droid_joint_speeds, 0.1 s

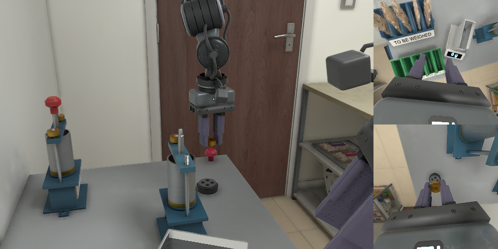R joints 83 29 -120 108 -59 -17 -112, 370 -145 164, 0 0 -100, 99 14 0, 25. L joints 48 91 -73 127 -41 -17 -88, 392 370 284, 41 -19 -89, -41 -91 0, 50. Torso joints 558. Camera 588 614 496, -19 -92 -35, -98 21 -1

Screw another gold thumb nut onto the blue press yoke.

[0.23, -0.43, 0.19, 0.00, -0.26, 0.28, -0.22, 0.80, 0.00, 0.00, 0.00, 0.00, 0.00, 0.00, 0.00, 0.46, 0.000]
